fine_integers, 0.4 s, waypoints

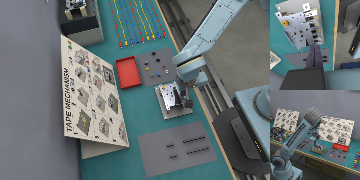R 441 -86 99, 0 0 -100, -100 -2 0, 0. Camera 622 276 791, 0 -52 -85, -97 19 -12
44113,-8646,9907,-22400,21986,53,21

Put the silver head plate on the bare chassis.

43429,-10149,8999,-22378,21991,-24,93
